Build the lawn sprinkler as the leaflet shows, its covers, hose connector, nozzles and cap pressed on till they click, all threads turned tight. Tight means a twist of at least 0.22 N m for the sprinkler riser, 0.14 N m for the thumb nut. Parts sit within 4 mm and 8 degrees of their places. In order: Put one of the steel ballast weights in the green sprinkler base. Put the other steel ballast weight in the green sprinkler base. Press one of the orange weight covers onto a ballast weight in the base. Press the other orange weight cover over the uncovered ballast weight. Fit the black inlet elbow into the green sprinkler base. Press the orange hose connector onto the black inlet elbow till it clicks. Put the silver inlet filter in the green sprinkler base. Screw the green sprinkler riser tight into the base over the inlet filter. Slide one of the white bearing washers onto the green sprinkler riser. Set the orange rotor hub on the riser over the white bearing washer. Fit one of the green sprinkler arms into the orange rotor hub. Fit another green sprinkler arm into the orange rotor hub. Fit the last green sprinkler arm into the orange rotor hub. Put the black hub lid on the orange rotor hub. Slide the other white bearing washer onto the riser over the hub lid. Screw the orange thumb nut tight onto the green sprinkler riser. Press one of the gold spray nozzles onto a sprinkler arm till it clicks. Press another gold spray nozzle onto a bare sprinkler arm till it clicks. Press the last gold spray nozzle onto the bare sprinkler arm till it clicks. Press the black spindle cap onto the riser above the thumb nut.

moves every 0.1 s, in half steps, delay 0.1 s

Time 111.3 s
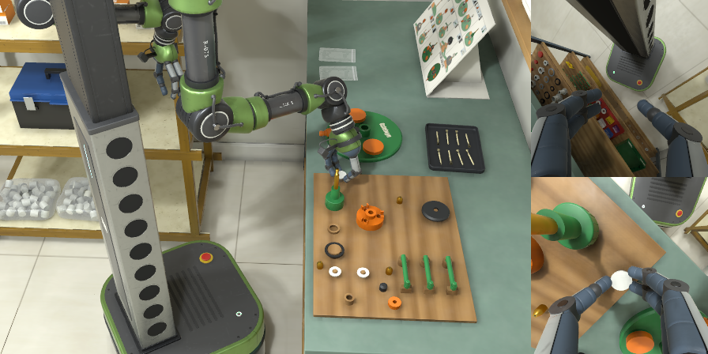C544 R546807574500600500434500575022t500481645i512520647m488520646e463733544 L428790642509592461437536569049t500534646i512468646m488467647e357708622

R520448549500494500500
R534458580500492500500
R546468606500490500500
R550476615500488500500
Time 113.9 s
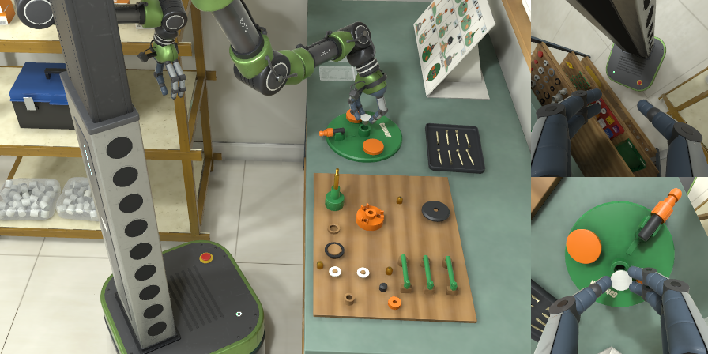C544 R567799623499600500422500563022t500481645i512520647m488520646e494724574 L429790642509592461437536569049t500534646i512468646m488467647e357708622

R501516496500500506500
R501524496
R501528498501500504500
R499528498
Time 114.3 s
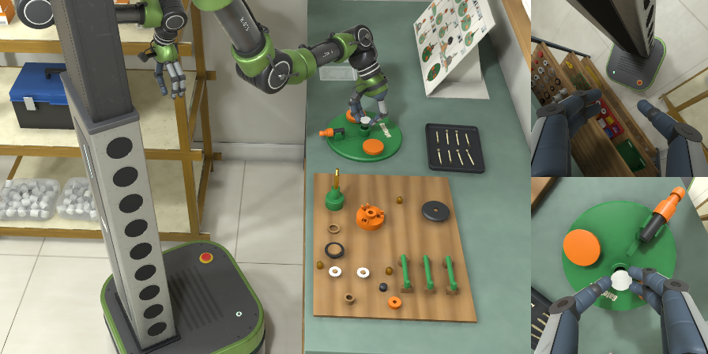C544 R568801623497600500422497562022t500481645i512520647m488520646e496724575 L429790642509592461437536569049t500534646i512468646m488467647e357708622

R499526498
R499520498
R499514498
hold
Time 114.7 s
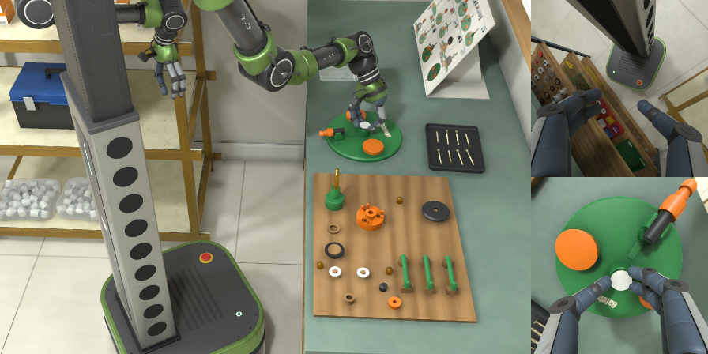C544 R567806623496600500422497563022t500481645i512520647m488520646e497723576 L429790642509592461437536569049t500534646i512468646m488467647e357708622

Rt500508498m500492498
hold
hold
Rt500504499i500496499m500496499
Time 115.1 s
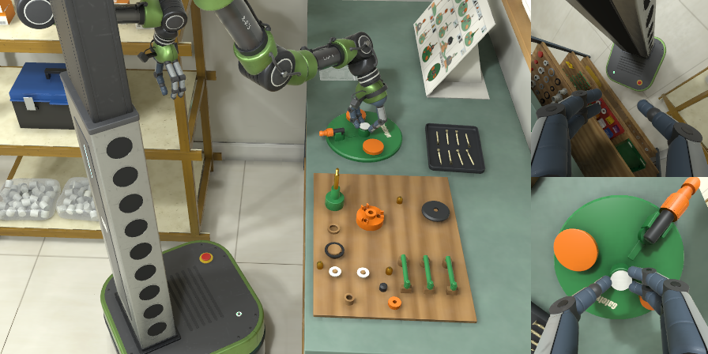C544 R568806623496600500422497563022t500481645i512520647m488519646e497723576 L428790642509592461437536569049t500534646i512468646m488467647e357708622

Rt500500499i500501500m500501500
Rt500499500i500502500m500502500
Rt500498500i500503500m500503500
Rt500497500i500503500m500503500
hold
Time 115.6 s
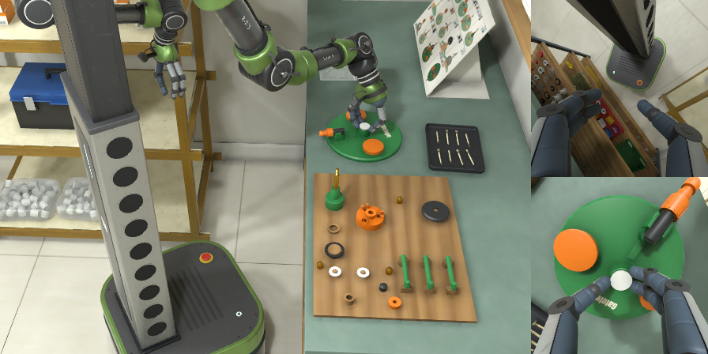C544 R568806623496600500422497563025t500479645i512522647m488522647e497723576 L429790642509592461437536569049t500534646i512468646m488467647e357708622

Ri500501500
Rt500499500
Rt500499500
Rt500499500
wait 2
R498486499t500491500i500508500m500508500
R499474498t500488500i500511500m500511500
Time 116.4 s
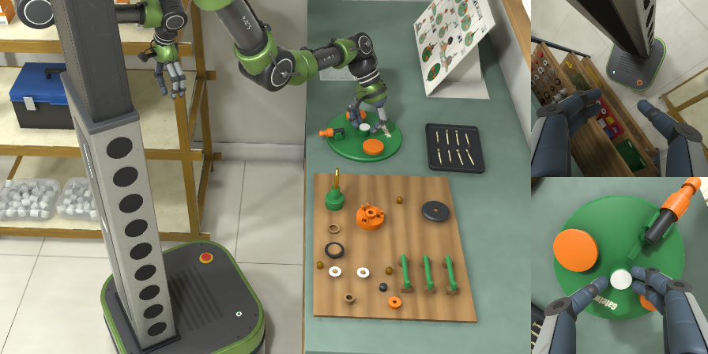C544 R567806623496600500422497563031t500476645i512524647m488524647e497723576 L429790642509592461437536569049t500534646i512468646m488467647e357708622

R499456487500502500500
R500446471500506500500
R501454434501518498500
R503472397501526498500m500501500
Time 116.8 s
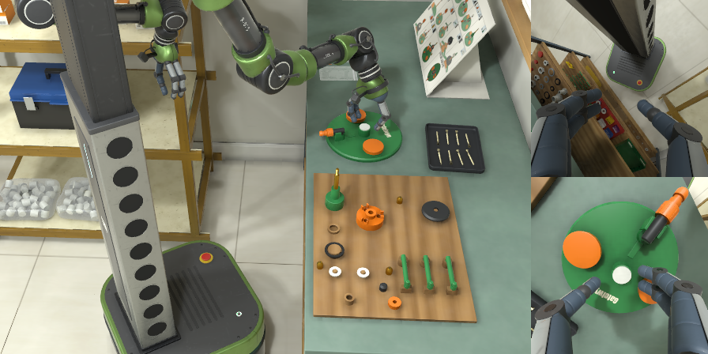C544 R568801621496600501423497563052t500465645i512534647m488534647e495724574 L429790642509592461437536569049t500534646i512468646m488467647e357708622

R504490371500534500500
R504500360500536500500
R505502358498538499500 L499500498
R504504360498538499500
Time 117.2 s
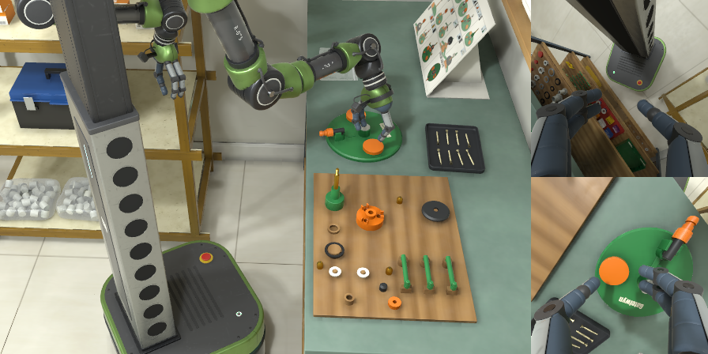C544 R569798603497600502434497575053t500464645i512535647m488534647e490728564 L429790642509592461437536569049t500534646i512468646m488467647e357708622

R504502360499538498500
R503502360499538498500
R494502360498538499500
R488502360498540499500
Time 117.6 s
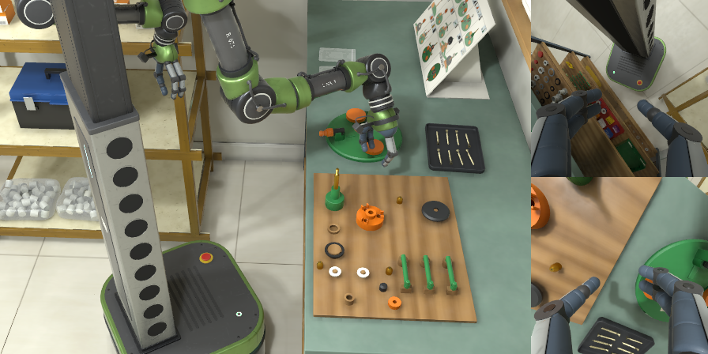C544 R570798580498600502452497588053t500464645i512535647m488535647e486730556 L429790642509592461437536569049t500534646i512468646m488467647e357708622

R475504363498540499500
R462504365496542499500
R450504371496544499500
R438502376496544499500
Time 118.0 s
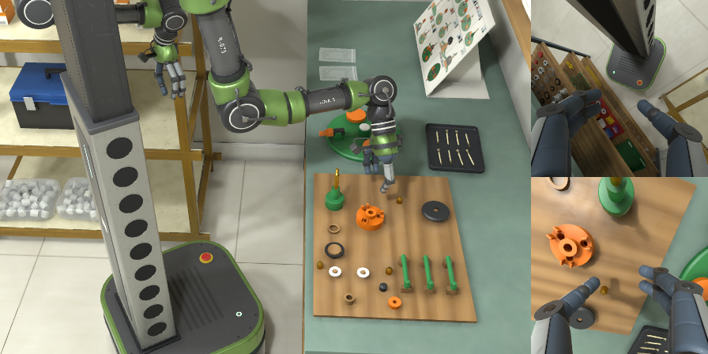C544 R567799557499600502473498596053t500464645i512535647m488535647e480732550 L429790642509592461437536569049t500534646i512468646m488467647e357708622

R426504381498544499500
R419504385498544499500
R416504388498544499500
R416502390496544499500
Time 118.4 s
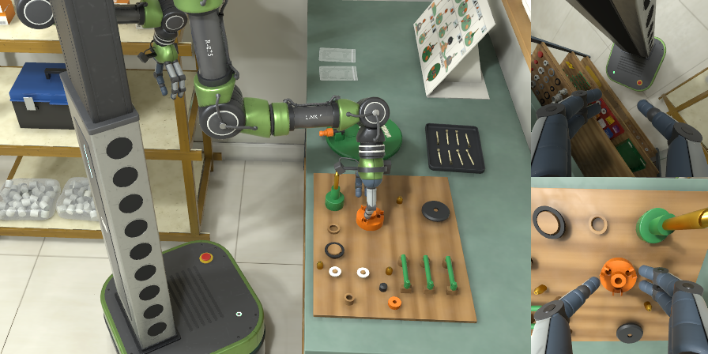C544 R556799537499600502498498600053t500464645i512535647m488535647e470733547 L428790642509592461437536569049t500534646i512468646m488467647e357708622

R420502398496540499500
R427502408498536499500
R441504426498530499500
R457502445498522501500
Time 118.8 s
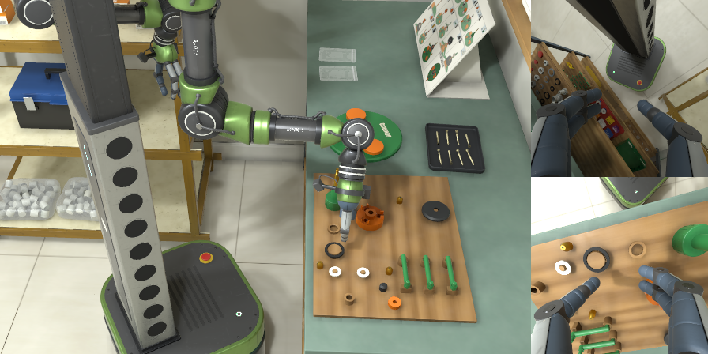C544 R542800520500600501522499598053t500464645i512535647m488535647e461733547 L428790642509592461437536569049t500534646i512468646m488467647e357708622

R475502469498514501500
R490500485
hold
hold
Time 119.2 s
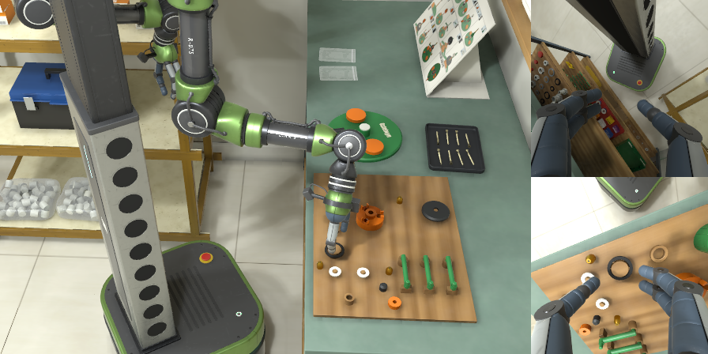C544 R537800512500600500532500595053t500464645i512535647m488535647e459732548 L428790642509592461437536569049t500534646i512468646m488467647e357708622

hold
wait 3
R499510502
R499522504
R499536504
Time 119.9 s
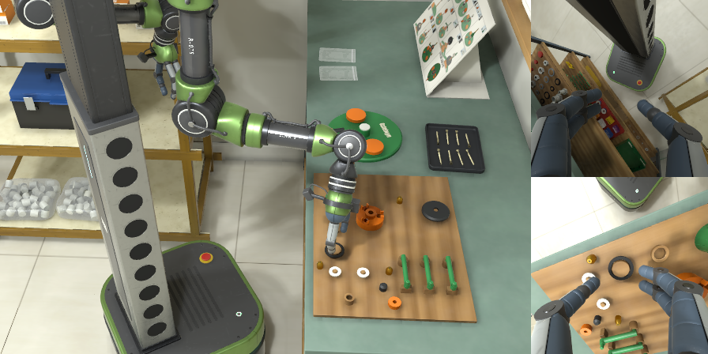C544 R537801512500600500532500595053t500464645i512535647m488535647e460732548 L428790642509592461437536569049t500534646i512468646m488467647e357708622

R499540502
R500540500
R500534500
R500526500
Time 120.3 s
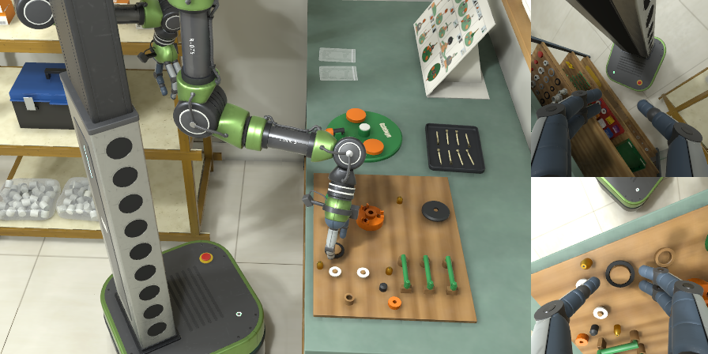C544 R537807513500600500532500595053t500464645i512535647m488535647e461733548 L428790642509592461437536569049t500534646i512468646m488467647e357708622

R500520500
hold
hold
hold
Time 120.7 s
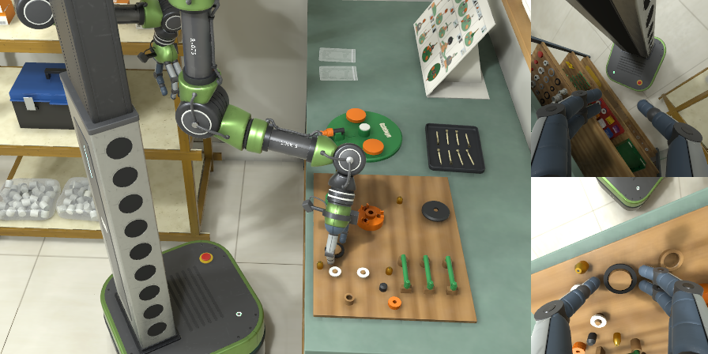C544 R537811513500600500532500595053t500464645i512535647m488535647e462733548 L428790642509592461437536569049t500534646i512468646m488467647e357708622

Rt500504500i500495500m500496500
Rt500505500m500495500
Rt500505500i500495500m500495500
Rt500501500i500498500m500499500
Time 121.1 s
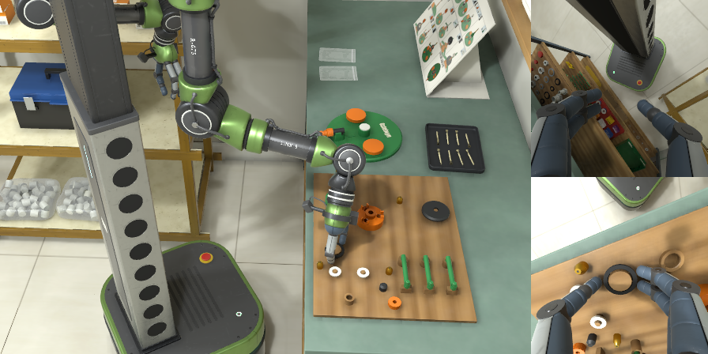C544 R537811513500600500532500595046t500468645i512531647m488531647e462733548 L428790642509592461437536569049t500534646i512468646m488467647e357708622

Rt500501500i500498500m500499500
Rt500501500m500499500
hold
hold
hold
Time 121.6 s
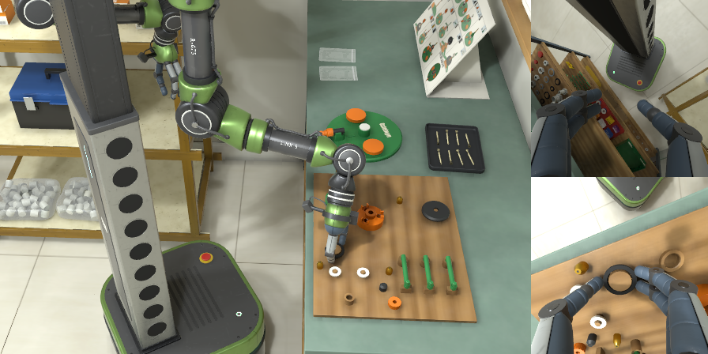C544 R537811513500600500532500595043t500469645i512529647m488529647e462733548 L428790642509592461437536569049t500534646i512468646m488467647e357708622

R498492499
R498482499
R500470500
R501460502
R508448510500496500500
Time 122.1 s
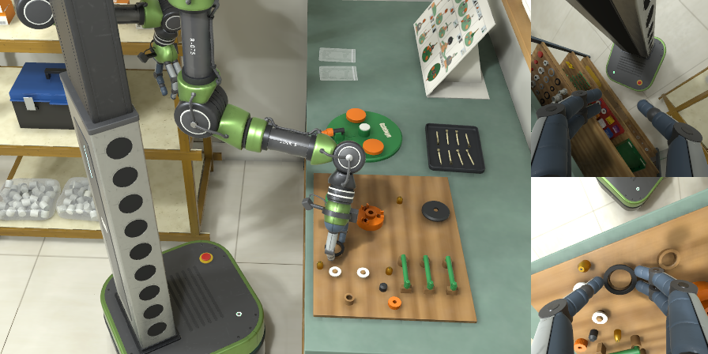C544 R537808513500600500532500595043t500469645i512529647m488529647e461733548 L428790642509592461437536569049t500534646i512468646m488467647e357708622

R517442523500490500500
R537452554500476500500
R561468583500464500500
R578484604500452500500
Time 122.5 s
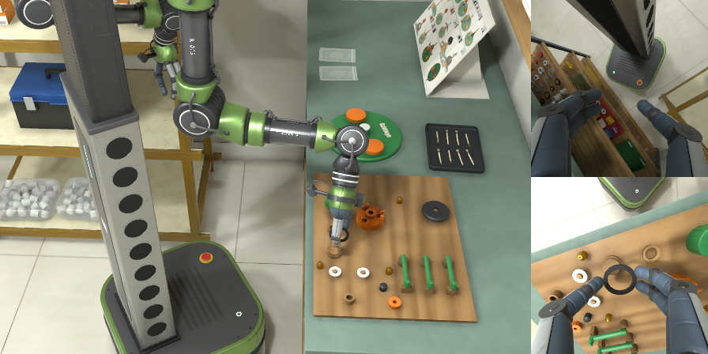C544 R540799518500600500525500597043t500469645i512529647m488529647e460733548 L428790642509592461437536569049t500534646i512468646m488467647e357708622

R586492612502450501500
R585496616502448501500
R584496618502448501500
R577496620501448498500
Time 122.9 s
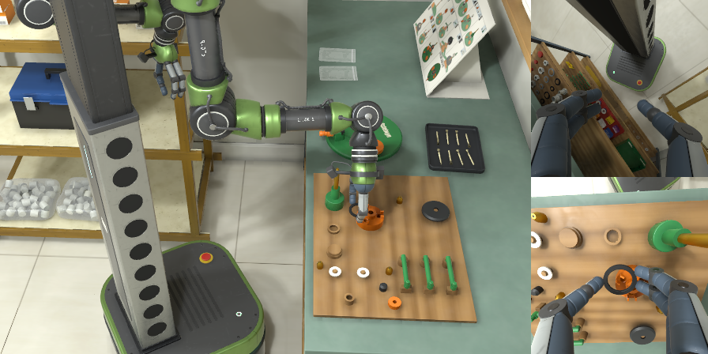C544 R554798536500600500496500600043t500469645i512529647m488529647e467733547 L428790642509592461437536569049t500534646i512468646m488467647e357708622

R570496624501448498500
R556496629502448499500
R545496634502448501500
R529496638502448501500
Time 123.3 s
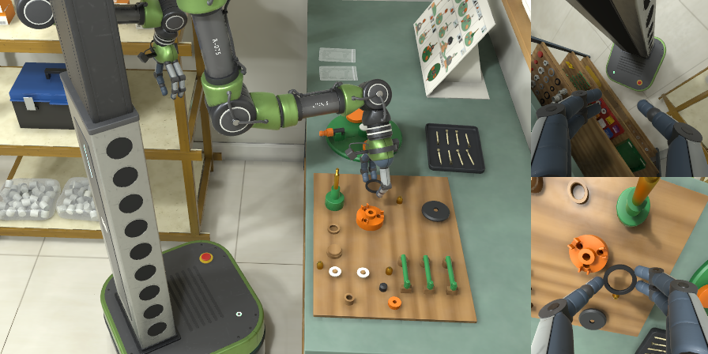C544 R566797556500600499467501594043t500469645i512529647m488529647e477732549 L429790642509592461437536569049t500534646i512468646m488467647e357708622

R518496640502450501500
R505496642502452499500
R497496642502454499500
R493496643502454499500
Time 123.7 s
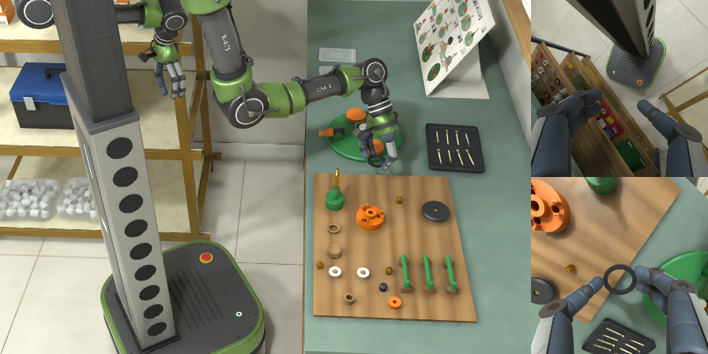C544 R569797580500600499442500581043t500469645i512529647m488529647e482731554 L429790642509592461437536569049t500534646i512468646m488467647e357708622

R491496642502454501500
R491496642500454500500
R489498640500456500500
R492506630502460501500
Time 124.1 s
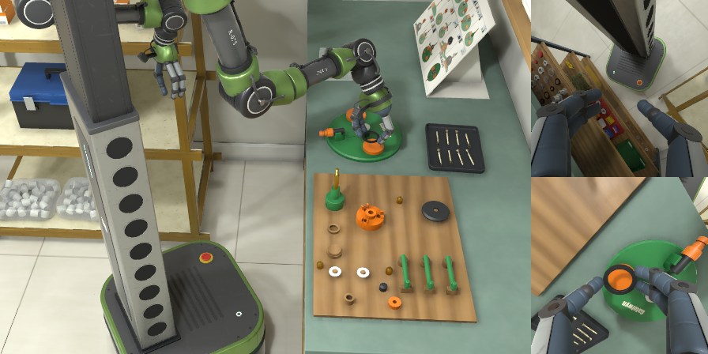C544 R568797603500600499423501563043t500469645i512529647m488529647e486730561 L428790642509592461437536569049t500534646i512468646m488467647e357708622

R495514612502466501500
R497528580502478501500
R499534549
R501528521
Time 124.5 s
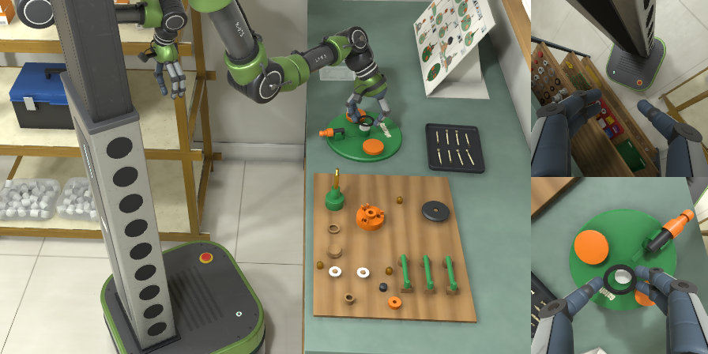C544 R567800621500600499413500549043t500469645i512529647m488529647e491727570 L429790642509592461437536569049t500534646i512468646m488467647e357708622

hold
hold
R499500498
hold
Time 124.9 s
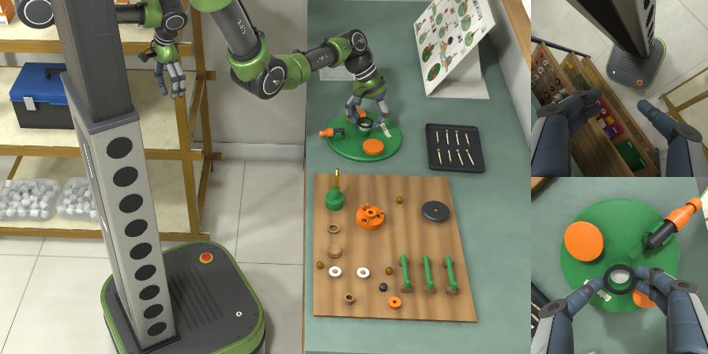C544 R567802623500600500412500548043t500469645i512529647m488529647e493726572 L429790642509592461437536569049t500534646i512468646m488467647e357708622

hold
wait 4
R498512499
R498526499
R498534499501500498500
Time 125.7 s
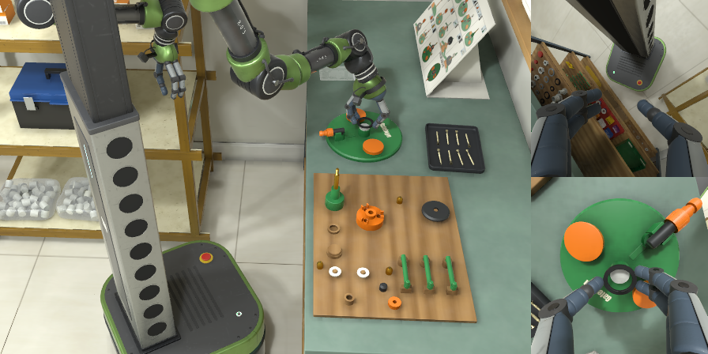C544 R567803623500600500412500548043t500469645i512529647m488529647e492726572 L429790642509592461437536569049t500534646i512468646m488467647e357708622

R501532498
R501524498
R499518498
hold
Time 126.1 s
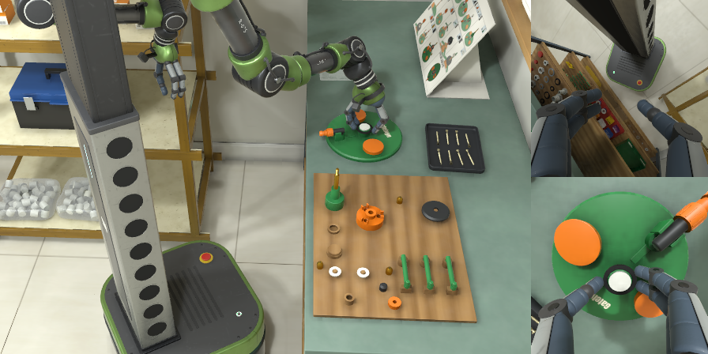C544 R567808623501600500412501548043t500469645i512529647m488529647e494725573 L429790642509592461437536569049t500534646i512468646m488467647e357708622

hold
R498500499
hold
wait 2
Rt500497500i500504500m500503500
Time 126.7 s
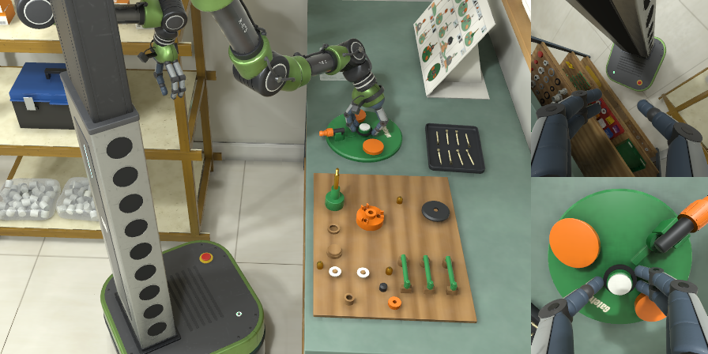C544 R567810623501600500412501548043t500469645i512529647m488529647e494725574 L429790642509592461437536569049t500534646i512468646m488467647e357708622

hold
hold
hold
hold
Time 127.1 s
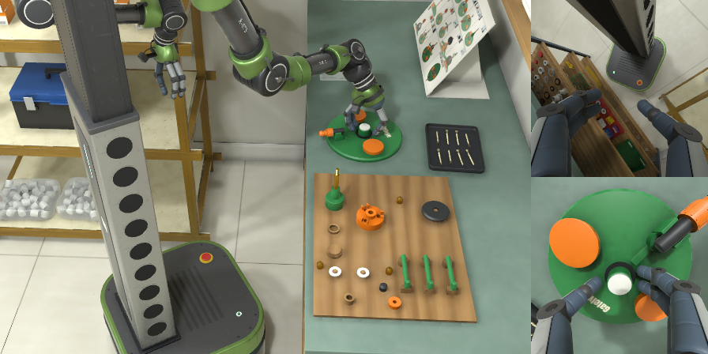C544 R567810623501600500412501548049t500467645i512533647m488532647e494725574 L429790642509592461437536569049t500534646i512468646m488467647e357708622

hold
R499488498
R499472498
R499448496
R498426491502502501500t500504500i500495500m500495500
R499402473502508501500t500510500i500494500
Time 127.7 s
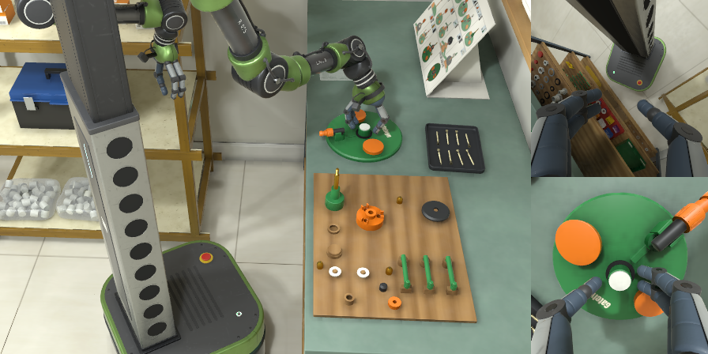C544 R567806623501600500412501548049t500467645i512533647m488532647e493725573 L429790642509592461437536569049t500534646i512468646m488467647e357708622

R499390448500518500500t500505500m500495500
R501398413500528500500t500505500i500494500m500495500
R502418385500538500500t500501500i500499500m500499500
R497444365499546502500i500499500m500499500
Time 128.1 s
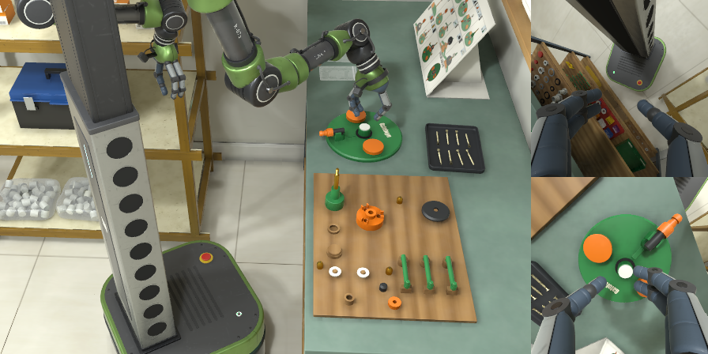C544 R567790616501600501416500555036t500473645i512526647m488527647e489728567 L428790642509592461437536569049t500534646i512468646m488467647e357708622

R491462355499550502500t500502500i500497500m500497500
R475472353498552501500t500501500i500498500m500499500
R460476357498552501500m500499500
R441476364498552499500t500501500i500498500m500499500
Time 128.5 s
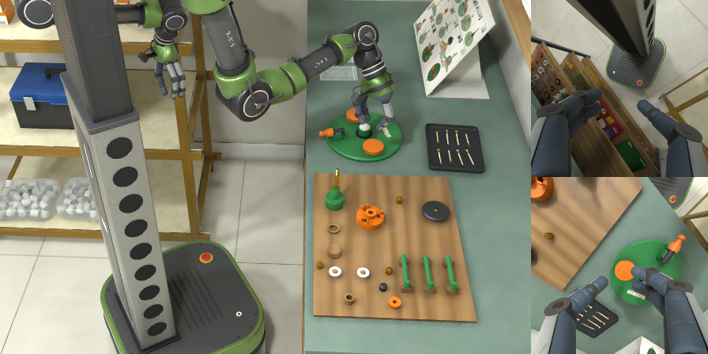C544 R566782594500600501434499575031t500475645i512524647m488524647e483731558 L429790642509592461437536569049t500534646i512468646m488467647e357708622

R425476372498550499500
R410476379498548499500
R405480383498546501500m500499500
R409490393499542502500
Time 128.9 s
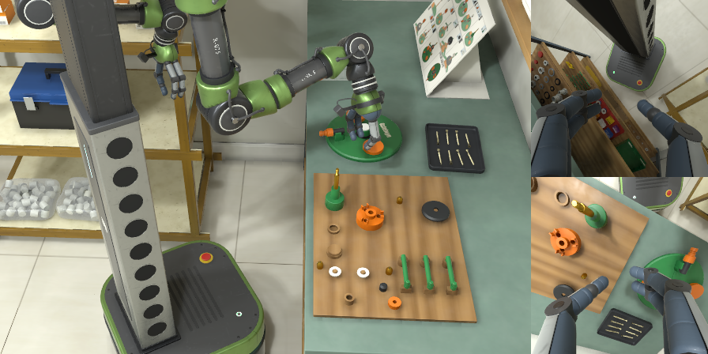C544 R556778572501600501458500591029t500476645i512522647m488523647e471733549 L429790642509592461437536569049t500534646i512468646m488467647e357708622

R422502406499536502500i500501500
R444520431499524502500
R468532456
R487528480
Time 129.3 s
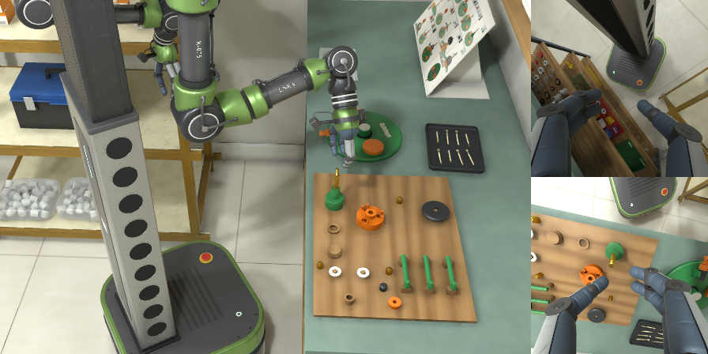C544 R542777556501600501478499598029t500476645i512522647m488523647e458732543 L428790642509592461437536569049t500534646i512468646m488467647e357708622

R496518493
R499506498
hold
hold
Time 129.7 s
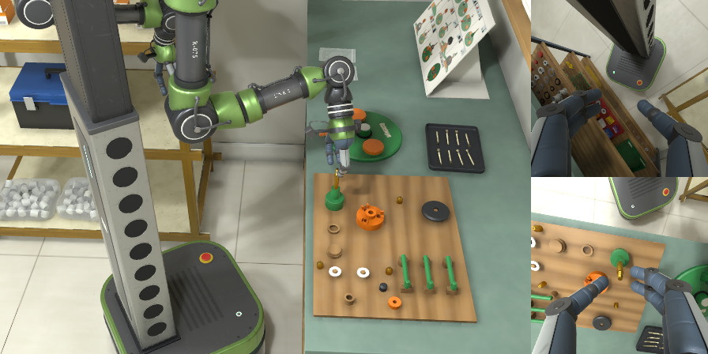C544 R540781553500600500480500598029t500476645i512523647m488523647e455732543 L428790642509592461437536569049t500534646i512468646m488467647e357708622

hold
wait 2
R500518500
R500536500
R500550500
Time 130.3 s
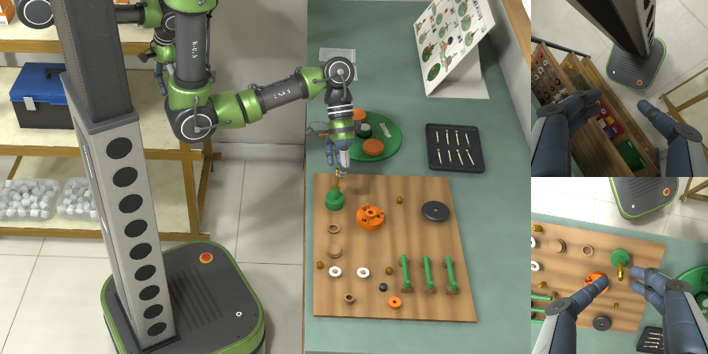C544 R540782553500600500480500598029t500476645i512523647m488523647e455732543 L428790642509592461437536569049t500534646i512468646m488467647e357708622

R500554500
R500554500
R500554500
R499554502
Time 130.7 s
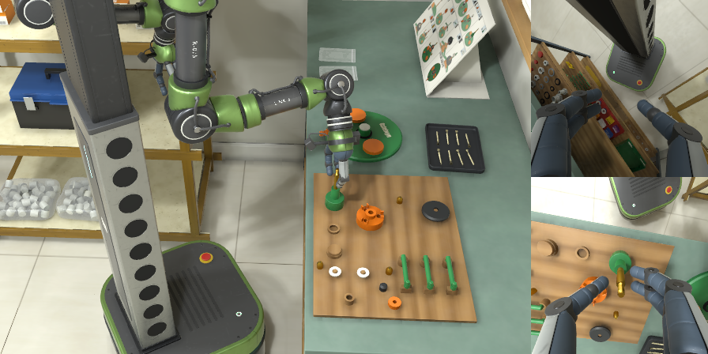C544 R540791553500600500480500598029t500476645i512523647m488523647e455732543 L428790642509592461437536569049t500534646i512468646m488467647e357708622

R499554502
R499550502
R498544499
R498534499
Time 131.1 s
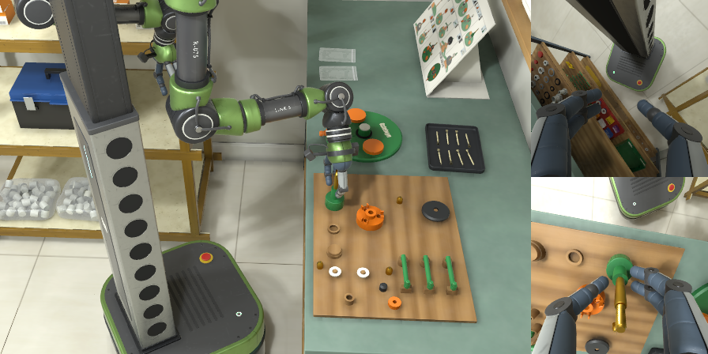C544 R540800553500600500480500598029t500476645i512523647m488523647e456732543 L428790642509592461437536569049t500534646i512468646m488467647e357708622

R498524499
R500514500
hold
hold
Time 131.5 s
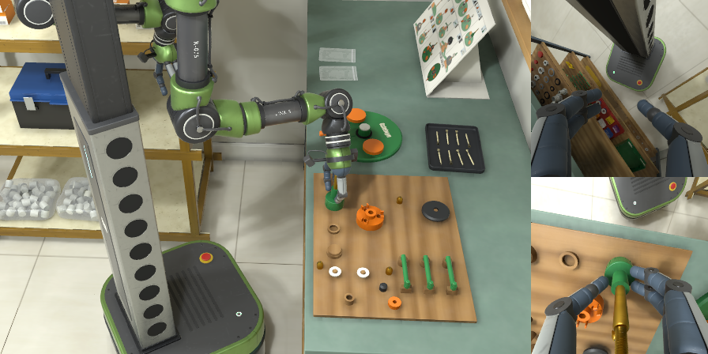C544 R540804553500600500480500598029t500476645i512523647m488523647e457732543 L428790642509592461437536569049t500534646i512468646m488467647e357708622

Rt500504500i500495500m500496500
Ri500494500m500495500
Rt500505500i500494500m500495500
Rt500505500i500494500m500495500
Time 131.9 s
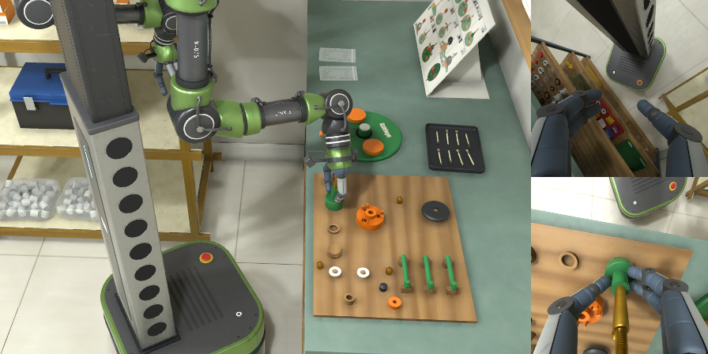C544 R540804553500600500480500598022t500480645i512519647m488519647e457732543 L428790642509592461437536569049t500534646i512468646m488467647e357708622

Rt500504500i500494500m500495500
Rt500505500i500494500m500495500
Rt500499500i500499499m500495500
Rt500503499i500496498m500498499
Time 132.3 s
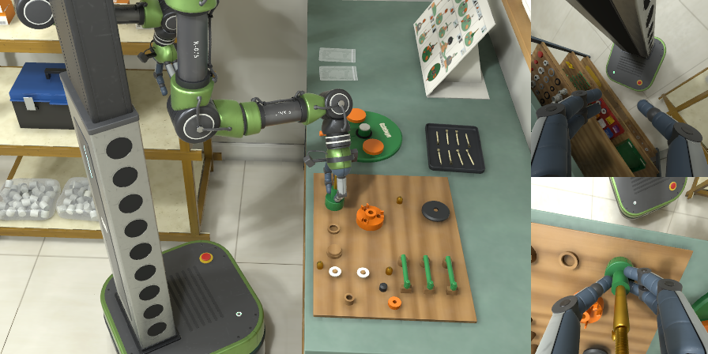C544 R540804553500600500480500598015t500483646i512514648m488515647e457732543 L428790642509592461437536569049t500534646i512468646m488467647e357708622

Rt500509496i500492496m500494497
Rt500515494i500489496m500491496
Rt500511496i500491497m500493497
hold
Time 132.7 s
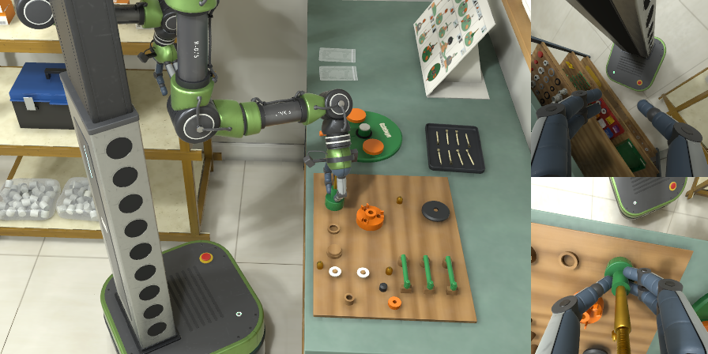C544 R540804553500600500480500598012t500484645i512514647m488514646e457732543 L428790642509592461437536569049t500534646i512468646m488467647e357708622

hold
R500488500
R499474502
R502454509500494500500
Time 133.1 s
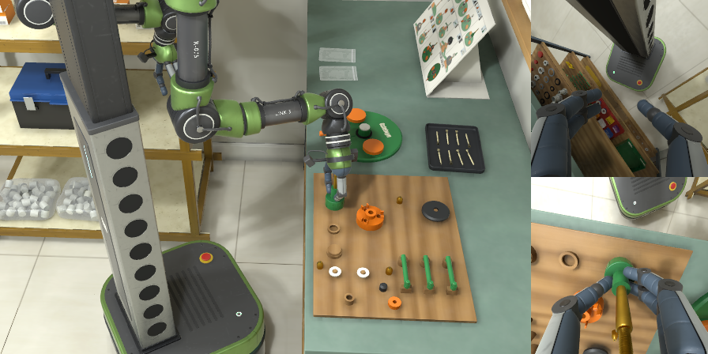C544 R540803553500600500480500598013t500484645i512514647m488514646e457732543 L428790642509592461437536569049t500534646i512468646m488467647e357708622

R508444523500484500500
R521448553500460500500t500510496i500490497m500492497
R533460584500438500500t500512495i500489496m500491496
R542474607500420500500t500513494i500488495m500490496
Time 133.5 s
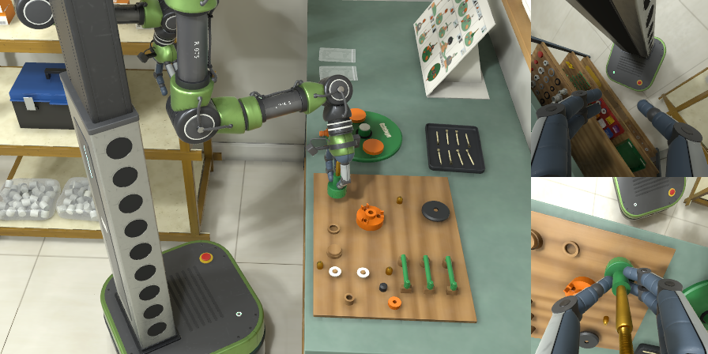C544 R542795558500600500468500595012t500484645i512514647m488514646e457732543 L428790642509592461437536569049t500534646i512468646m488467647e357708622

R545482616500414500500t500514494
R544484620500412500500i500487495
R544484620501412498500t500513495m500489496
R545484618501412498500
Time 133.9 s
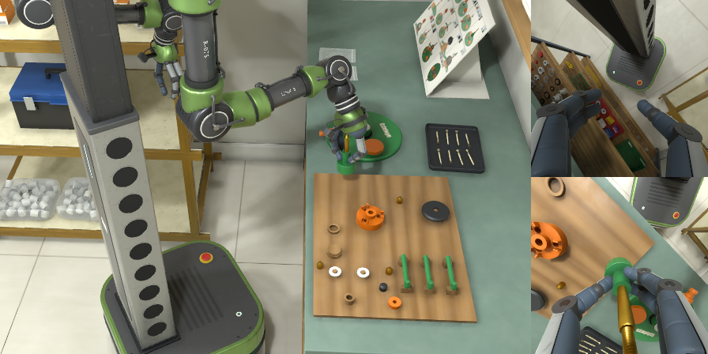C544 R550792577500600499427500569012t500485644i512514647m488514646e463733544 L428790642509592461437536569049t500534646i512468646m488467647e357708622

R545486618502412499500
R545486618502412501500
R545486618502412501500
R547484618502412501500
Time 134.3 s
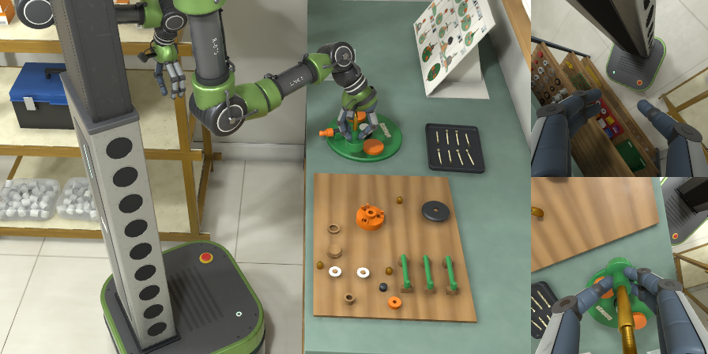C544 R557790597500600499403500525012t500485644i512514647m488514646e470733549 L428790642509592461437536569049t500534646i512468646m488467647e357708622

R547486616502412499500
R543494609502420499500
R539508595502434499500
R527522569502456499500
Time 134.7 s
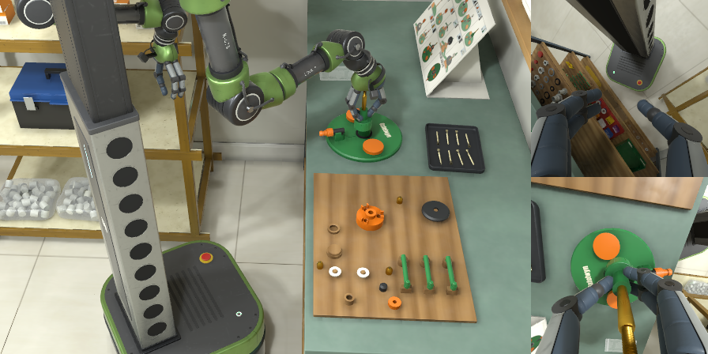C544 R564789615500600499403500477012t500485644i512514647m488514646e479731556 L429790642509592461437536569049t500534646i512468646m488467647e357708622

R515532543
R505526520502492501500
hold
hold
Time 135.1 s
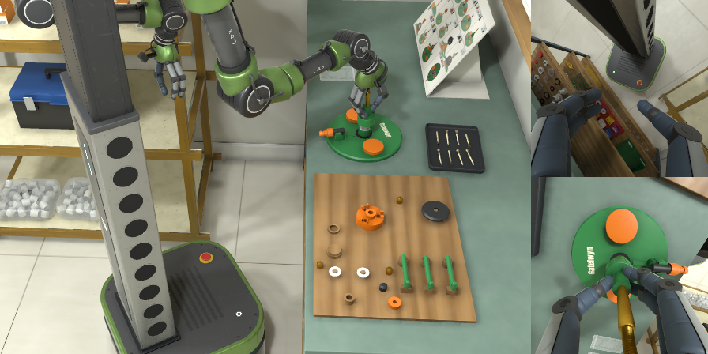C544 R567793623500600500407500464012t500485644i512514647m488514646e485730561 L429790642509592461437536569049t500534646i512468646m488467647e357708622

hold
hold
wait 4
R500508500495500503500
R502516501492500508500
